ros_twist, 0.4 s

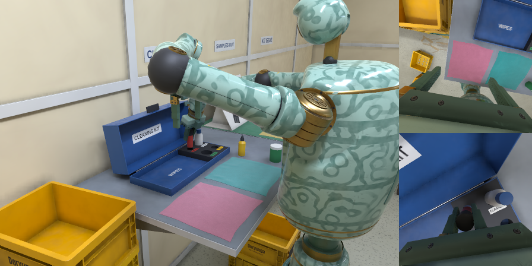R 668 -217 87, 33 -8 -94, -25 -97 0, 27. L 413 166 311, 0 0 -100, 0 -100 0, 110. Base. Camera -111 943 587, 50 -80 -32, -85 -53 0

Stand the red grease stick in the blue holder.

right_twist: {linear: {x: 0.003, y: -0.002, z: -0.018}, angular: {x: 0.00, y: 0.02, z: 0.00}}
right_gripper: {position: 0.000}
left_twist: {linear: {x: 0.000, y: 0.000, z: 0.000}, angular: {x: 0.00, y: 0.00, z: 0.00}}
left_gripper: {position: 0.110}
cmd_vel: {linear: {x: 0.000, y: 0.000}, angular: {z: 0.000}}
